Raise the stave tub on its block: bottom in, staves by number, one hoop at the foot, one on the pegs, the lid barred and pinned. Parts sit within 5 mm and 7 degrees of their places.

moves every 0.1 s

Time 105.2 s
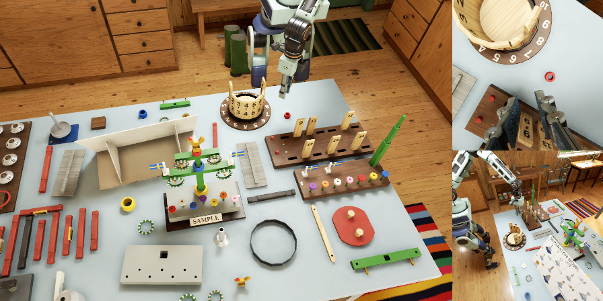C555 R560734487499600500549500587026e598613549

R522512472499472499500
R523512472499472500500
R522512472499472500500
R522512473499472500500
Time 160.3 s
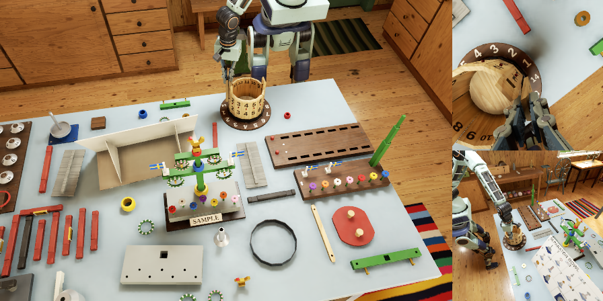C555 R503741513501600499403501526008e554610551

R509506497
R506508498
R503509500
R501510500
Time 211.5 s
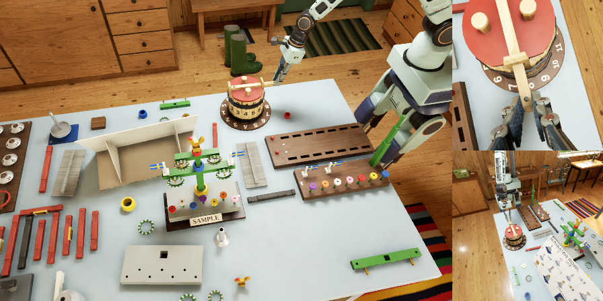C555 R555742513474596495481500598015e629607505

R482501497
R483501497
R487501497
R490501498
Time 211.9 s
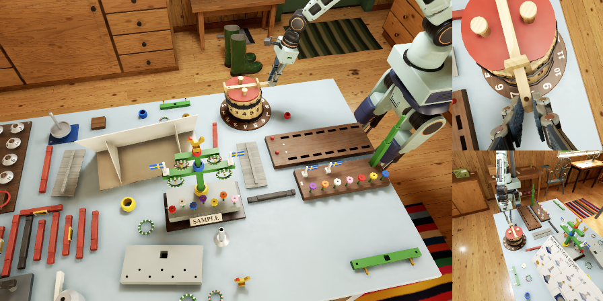C555 R550742512475597495481500598015e626610503

R492502498499500502513
hold
hold
hold
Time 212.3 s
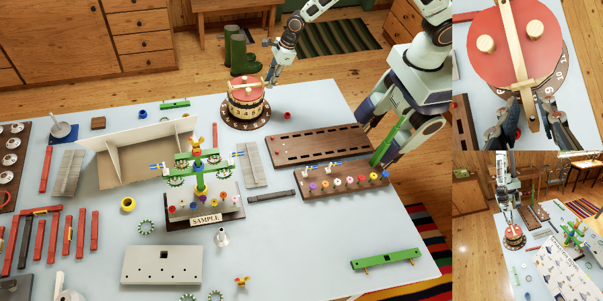C555 R547742512474596495481500598028e625611503

hold
R500500500500500500500
hold
hold
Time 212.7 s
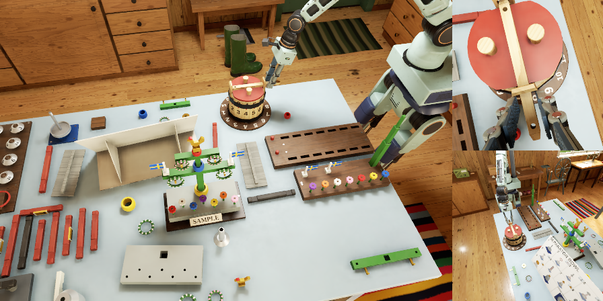C555 R547742512474596495481500598028e625611503

R505500501
R509500502
R515499503500501499500
R518498503
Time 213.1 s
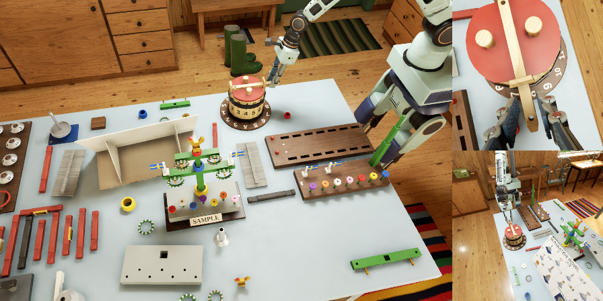C555 R551742513474597495481500598028e627609504

R516499503501501499500
R511500502
R505501501500500499500
hold
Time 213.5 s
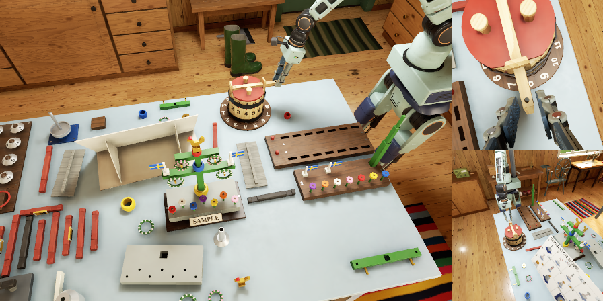C555 R556742513475597496482500598028e629607504

R500500500
hold
R500500500500500500484
hold
hold
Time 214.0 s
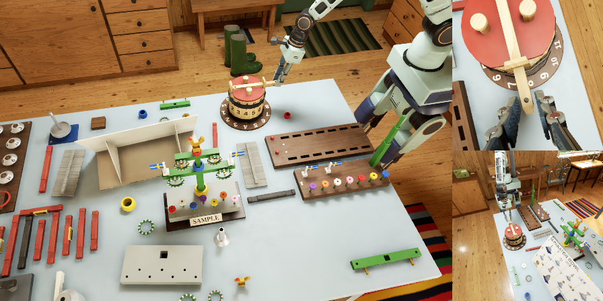C555 R556742514475597495482500598021e629607504

hold
hold
hold
R500500500500500500496
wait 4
R498500500
R496500499
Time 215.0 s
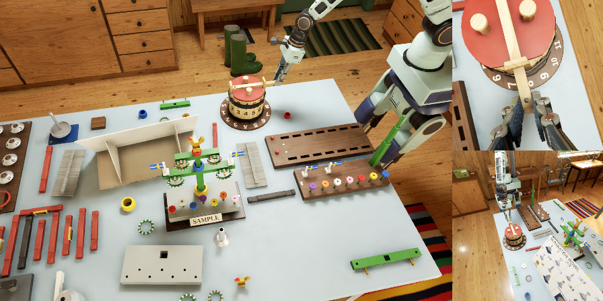C555 R556742514475597495482500598015e629607504

R495500499
R494501499
R492501498
R490500498
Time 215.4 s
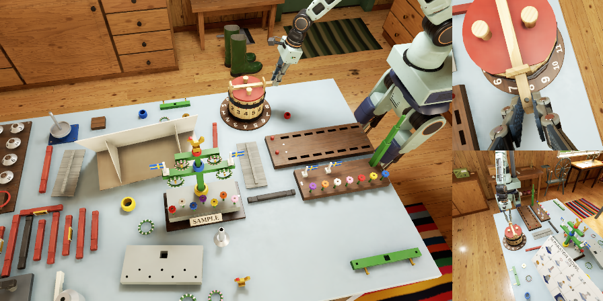C555 R553742513475597495482500598015e627608504

R489500498
R489500499
R491500499
R492500499
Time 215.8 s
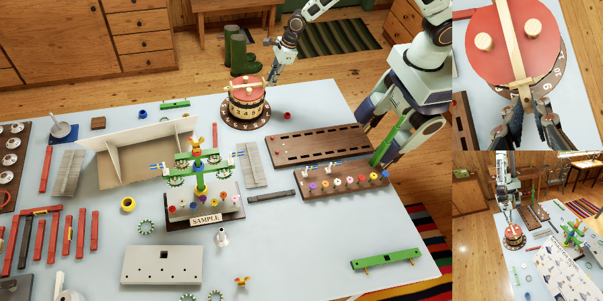C555 R549742512476597495482500598015e625611503

R495500499
hold
hold
hold
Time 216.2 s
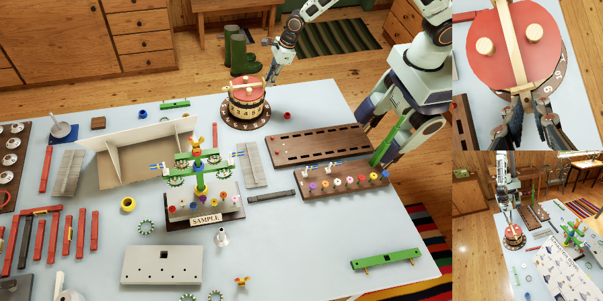C555 R547742512475597495482500598015e625611502

R500500500500500500512
hold
hold
R500501500
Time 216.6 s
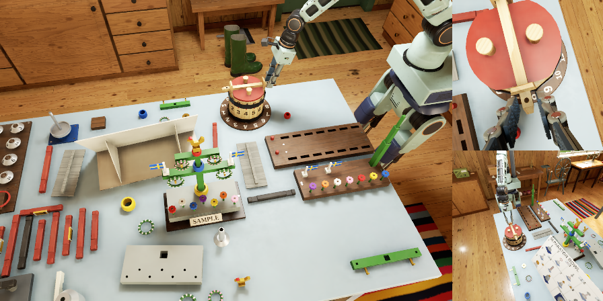C555 R547742512475597495482500598028e625611502

hold
hold
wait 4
R500492500
R501483499
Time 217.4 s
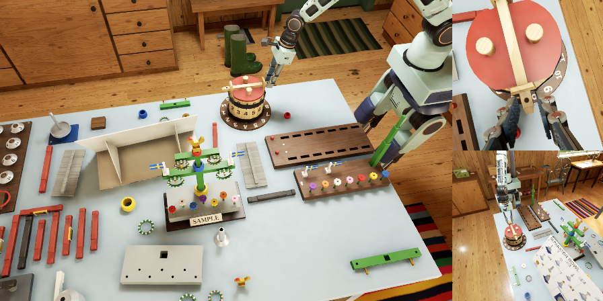C555 R547741512475597495482500598028e625611502

R503471496
R505465490500500499500
R511476477501500496500
R517495464501500494504
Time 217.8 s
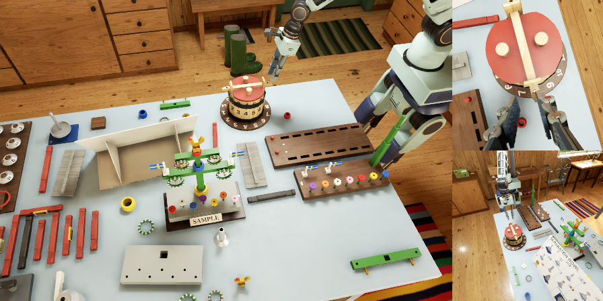C555 R550729507478597495482500598028e632605498

R518513453502500493500e501506468
R515524448502499492500e494514464
R506529445501499492500e486523464
R497529445501500492500e482531466
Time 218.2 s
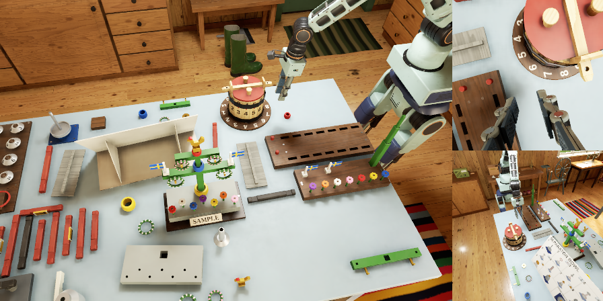C555 R556737485489599498481500598032e630610483

R490531447501500492500
R487535451501499493500
R488542463501499495500
R492544477500500497500
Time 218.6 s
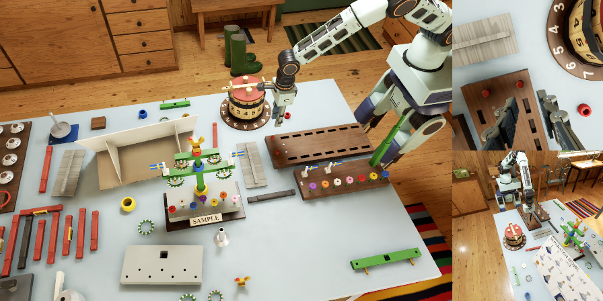C555 R551753464500600501481499598032e621629471

R496535489
R498522496
R500510499
R500503501
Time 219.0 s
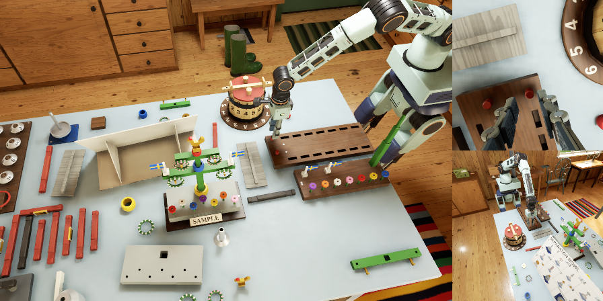C555 R550764461501600500481500598032e617637469

hold
hold
R500504501
R501508502
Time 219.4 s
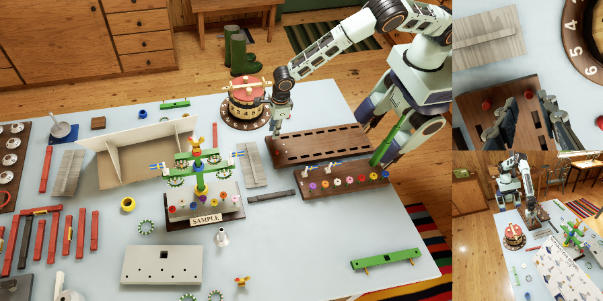C555 R550764462500600500481500598032e617637470

R502515502
R502518501
R501516500500500501500
R500511500
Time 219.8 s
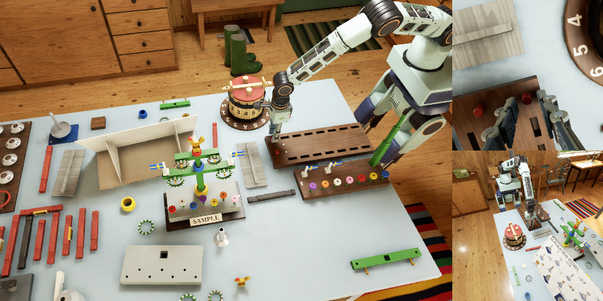C555 R551771462500600500481500598032e615641470

R500506500
hold
hold
hold
R500500500500500500468
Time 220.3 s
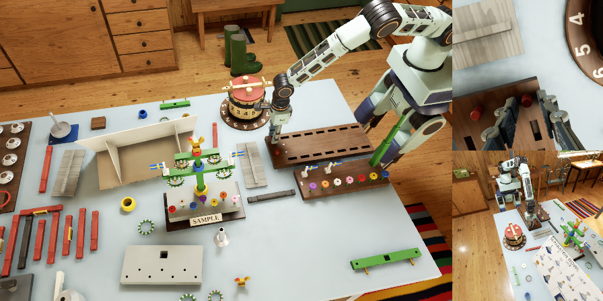C555 R551773462500600500481500598032e615642469

hold
hold
hold
hold
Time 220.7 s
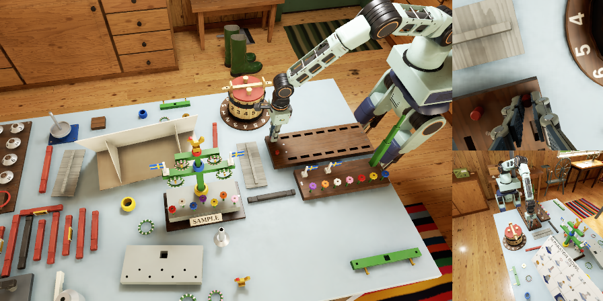C555 R551773462500600500481500598014e615642469

hold
hold
hold
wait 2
R500492500
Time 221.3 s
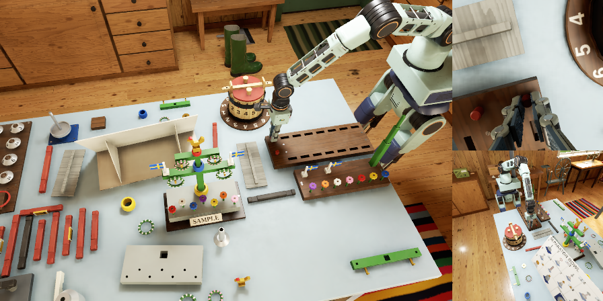C555 R551773462500600500481500598013e615642469

R500482500
R500466500
R501453502
R504445510
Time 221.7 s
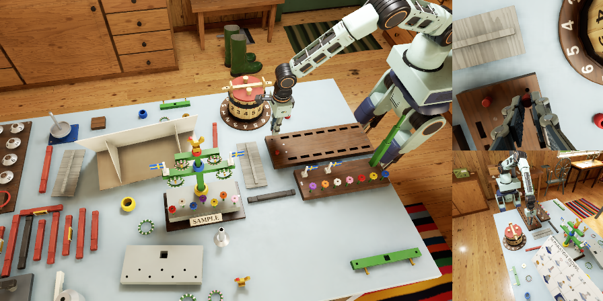C555 R551759462499600500481500598013e619632471

R507445521501500499500e519463510
R510455536e517465516
R513466549e513469523
R509475557e508477528
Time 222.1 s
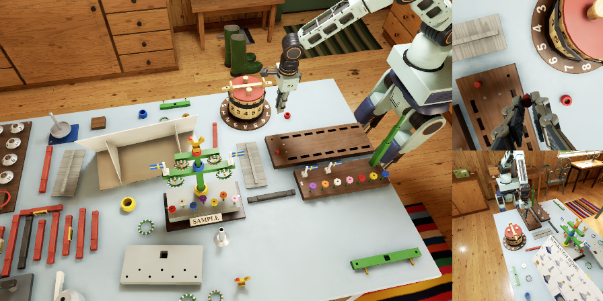C555 R555739477499600500481500598013e626616478

R500478559e502486529
R488479557e495496527
R479481554
R478487544
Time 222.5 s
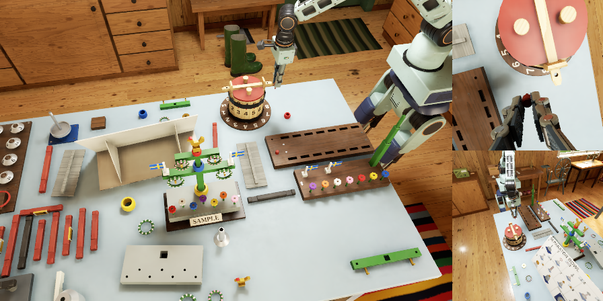C555 R551730501500600500481500598013e625613490

R481495534
R488505519501500500500
R494511509
R498509502
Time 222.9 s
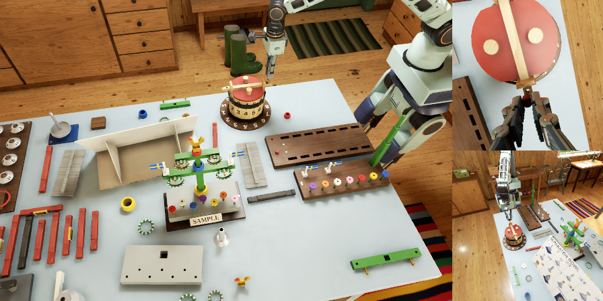C555 R546730511501600500481500598013e620618495

hold
hold
hold
R501503499
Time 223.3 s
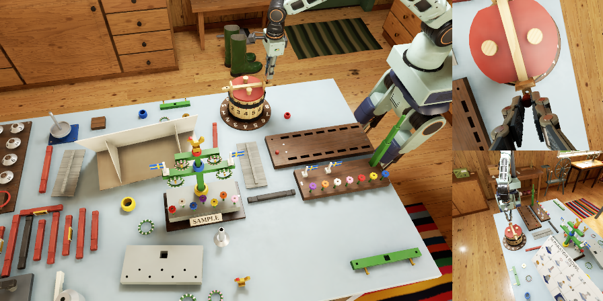C555 R546731511500600501481500598013e620618495

R501506499
R501508500
R500509500
R500510500
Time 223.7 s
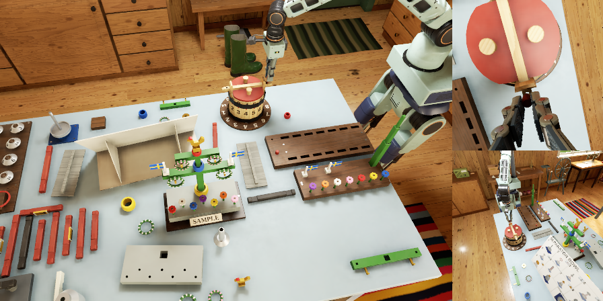C555 R546735511501600501481500598013e619619495

R500510500
R500511500
R500511500
R500508500
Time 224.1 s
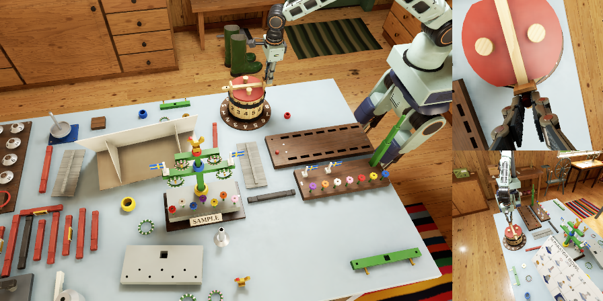C555 R546738511500600501481500598013e618621495

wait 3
R500504500
R500505500
hold
hold
R501503499
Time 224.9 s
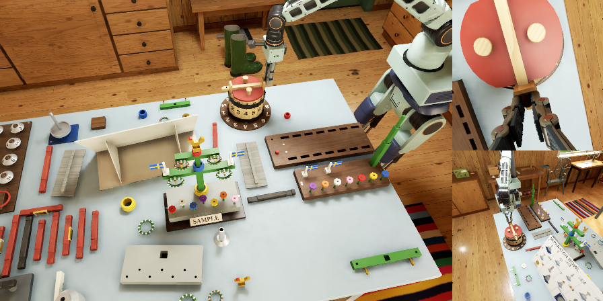C555 R546739511500600500481500598013e618621495

R501501499
R500499500
R500498500
R500498500
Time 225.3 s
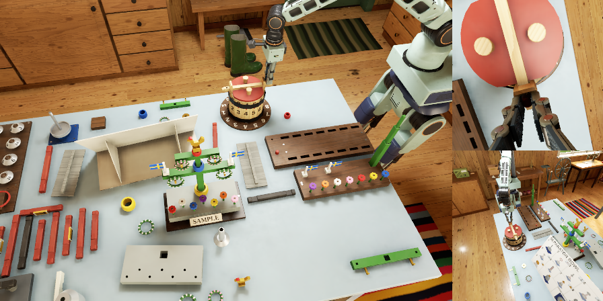C555 R546738511501600501481500598013e618621495

hold
hold
hold
R500500500499500500512
hold
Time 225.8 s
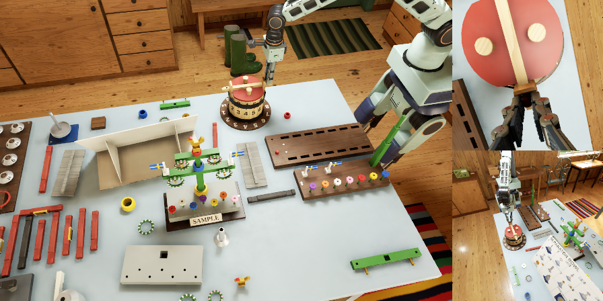C555 R546738511501600500481500598016e618621495

R500500500500500500500
hold
R500500500
hold
hold
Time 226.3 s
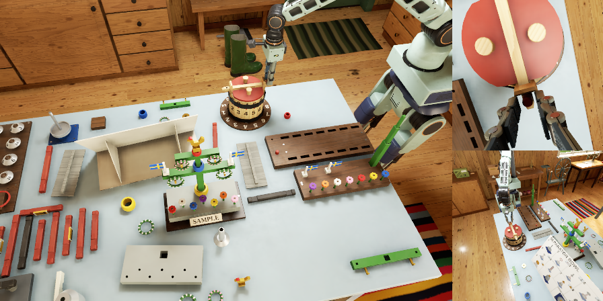C555 R546738511501600500481500598025e618621495

hold
R500494500
R500485500
R500473498500499500500
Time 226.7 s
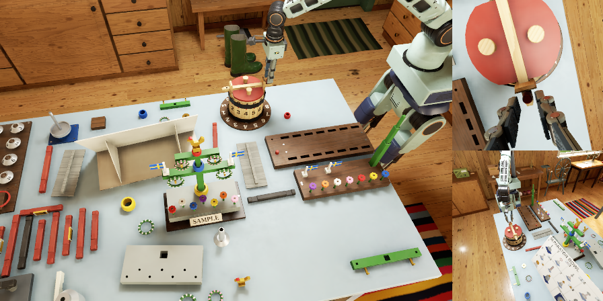C555 R546734511501600500481500598025e619619496

R501467494
R502474483500497500500
R503487472500494500507
R505505459500491500500
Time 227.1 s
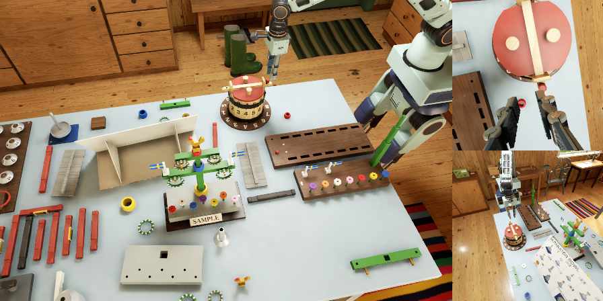C555 R547725502500600500474500597032e624614493

R505517450500489500500
R506522446500488499500e499509474
R506522446500488500500
R506523446500488500500
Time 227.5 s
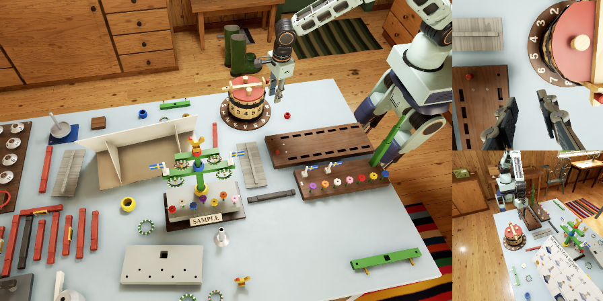C555 R550734479500600500457500590032e624617483

R506523446500488500500
R505523447499488500500
R505523447499488500500
R505526450499489501500
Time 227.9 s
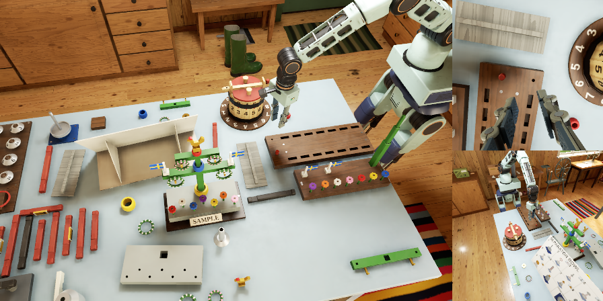C555 R552744456501600500441500581032e623624473

R506531453499490501500
R504537467500493500500
R502540482500496500500
R500532493
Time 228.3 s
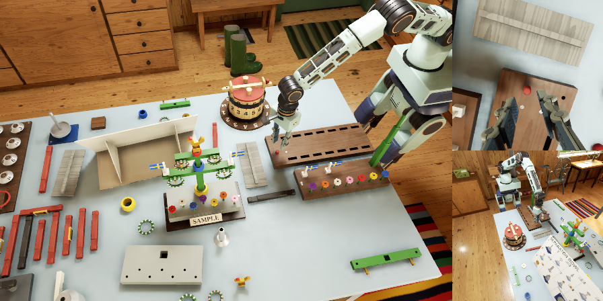C555 R554760443501600501434500575032e620636465

R500519499
R500508501
hold
hold
hold
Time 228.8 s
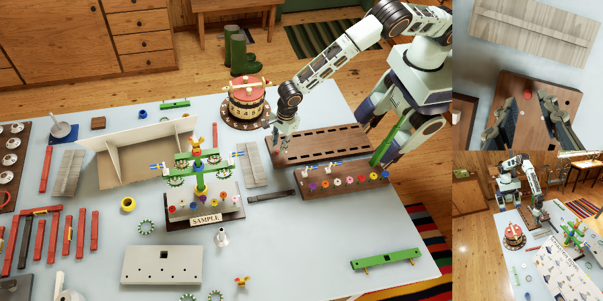C555 R554764443500600500434500575032e619639465

R501504501
R501509501
R502516501
R501519501
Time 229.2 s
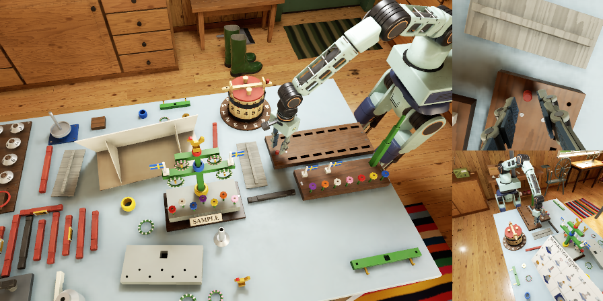C555 R554767444500600500434500575032e618641464

R501518501
R500511500
R500506500
hold
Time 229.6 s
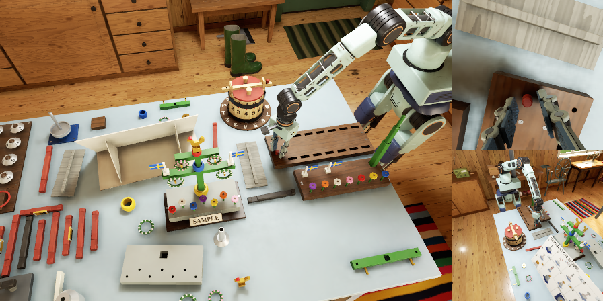C555 R554773444500600500434500575032e616644464

hold
hold
R500500500499500500467
hold
hold
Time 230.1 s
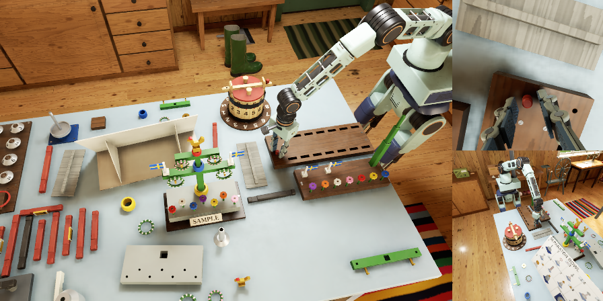C555 R554773444500600499434501575032e616644465

hold
hold
hold
hold
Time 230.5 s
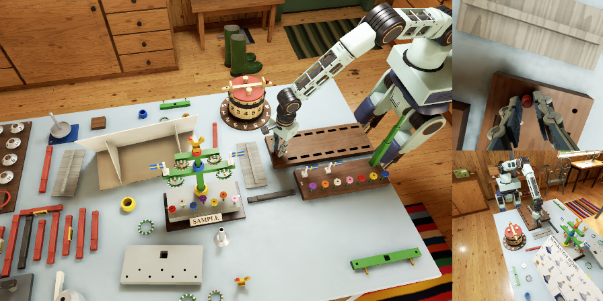C555 R554773444500600499434501575015e616644465

hold
hold
hold
hold
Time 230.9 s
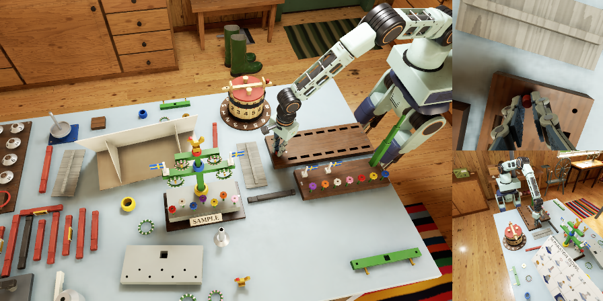C555 R554773444500600499434501575013e616644465

hold
R501492500
R501482500500499500500
R504467499501497500500e512476498
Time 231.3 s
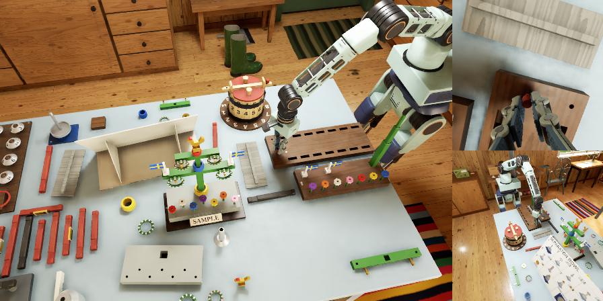C555 R555768444500600499433501575013e617641465

R508455497501493500500e518466499
R517448492500485500500
R526448489500477500500
R532458486501473500500
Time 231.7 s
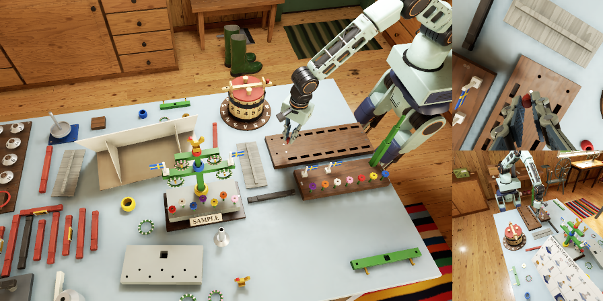C555 R563746440499600499416500555013e627624467

R534469485501470499500
R535478484501469499500
R535484485500469499500
R536487484500469499500
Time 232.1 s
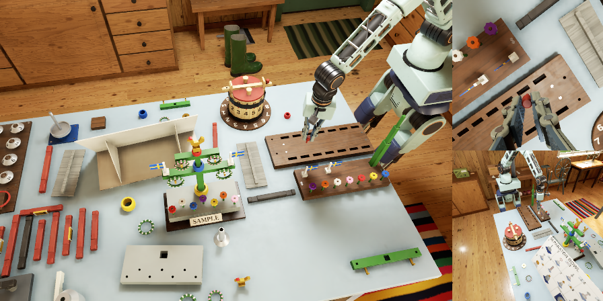C555 R579737434500600499401500511013e636611469

R535489485500469500500
R535490485500469500500
R534490485500470500500
R527492488501477499500
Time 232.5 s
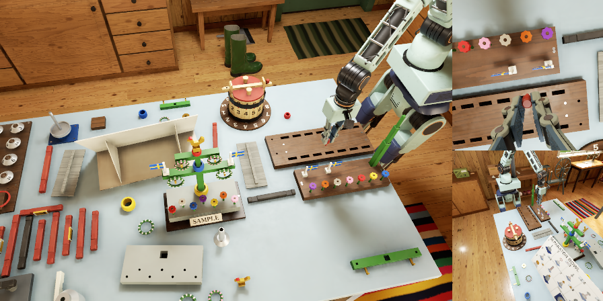C555 R594732427499600499406499466013e643604472

R518495492501484499500
R509498496500492499500
hold
hold
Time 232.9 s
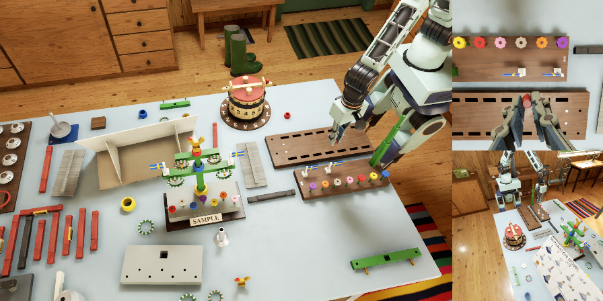C555 R597731426500600499410500456013e645603472

hold
B499499497
B495496487
B489491472
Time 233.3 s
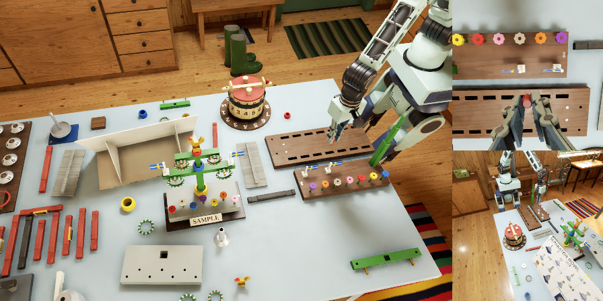C555 R596731430500600500409500459013e645603474

B482487458
B477484446
B474482437
B471480431
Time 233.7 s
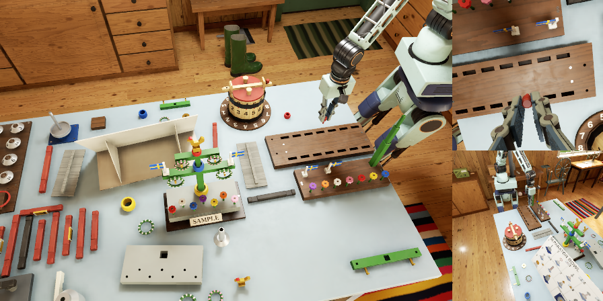C555 R593731457500600499403500475013e648603490

B470479428
B470480428
B472481431
B474482438
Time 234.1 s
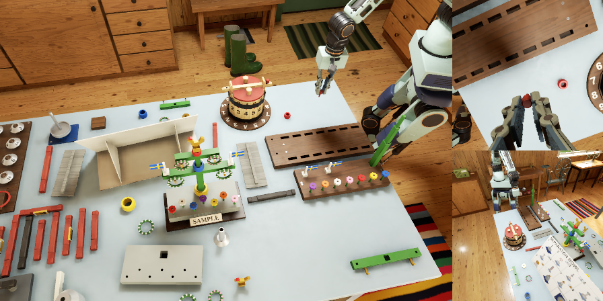C555 R597731492500600499400500496013e657603513

B479485449
B484488460
B489492473
B495497488
